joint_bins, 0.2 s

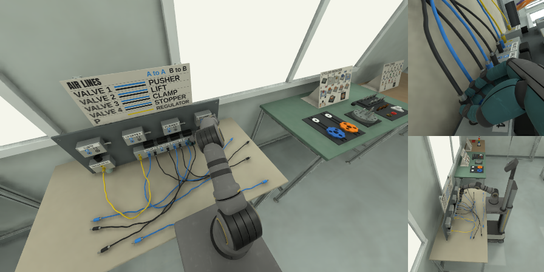R joints 1 60 -28 71 73 75 -152, 579 -36 83, 31 7 -95, -5 100 6, 9, tips 14 28 104, 20 50 105, 6 48 105. Torso joints 586. Base. Camera 14 127 759, 64 -28 -72, -40 -92 0

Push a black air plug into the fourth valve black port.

131 136 129 113 126 133 133 0 128 135 123 127 125 126 128 125 126 128 128 128 128
